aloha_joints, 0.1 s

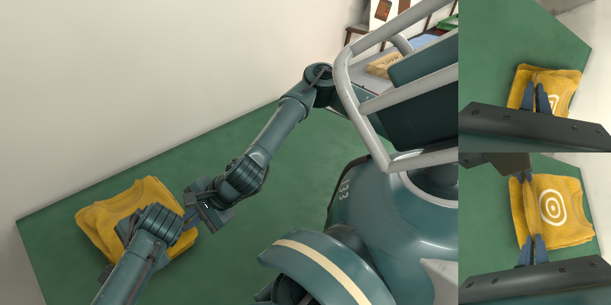R joints 103 -6 -103 101 -120 59 22, 394 197 75, 46 44 -77, 85 3 52, 6. L joints 90 84 -91 140 57 -81 -27, 397 331 76, 53 16 -83, 84 2 54, 6. Torso joints 258. Base. Camera -24 410 638, 61 -50 -62, -65 -76 -1
[1.568, 1.461, -1.582, 2.440, 0.996, -1.405, -0.475, 0.06, 1.791, -0.100, -1.795, 1.766, -2.092, 1.033, 0.380, 0.05, 0.258, 0.000, 0.000, 0.000]

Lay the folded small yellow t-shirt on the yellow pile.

[1.552, 1.478, -1.592, 2.454, 0.974, -1.386, -0.477, 0.04, 1.781, -0.110, -1.804, 1.778, -2.115, 1.045, 0.414, 0.04, 0.258, 0.000, 0.000, 0.000]
